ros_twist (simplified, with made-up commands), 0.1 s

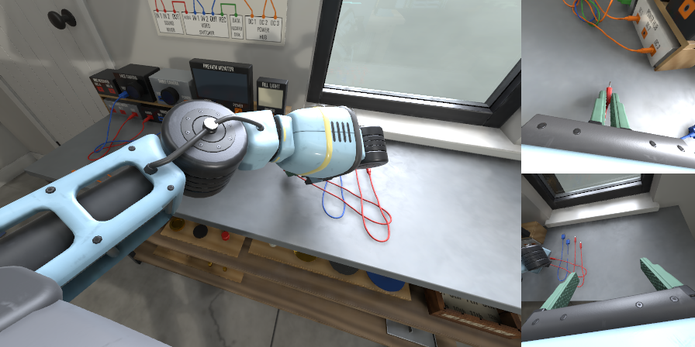R 505 -343 264, 69 11 -71, 15 -99 -1, 110. L 645 61 24, 25 66 -71, 94 -35 0, 10. Base. Head 17 46. Camera 231 24 429, 67 21 -72, 29 -96 0

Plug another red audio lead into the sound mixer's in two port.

right_twist: {linear: {x: 0.000, y: 0.000, z: 0.000}, angular: {x: 0.00, y: 0.00, z: 0.00}}
right_gripper: {position: 0.110}
left_twist: {linear: {x: -0.026, y: 0.021, z: 0.183}, angular: {x: 0.04, y: 0.01, z: -0.18}}
left_gripper: {position: 0.000}
cmd_vel: {linear: {x: 0.000, y: 0.000}, angular: {z: 0.00}}
head: {pan: 0.00, tilt: 0.00}
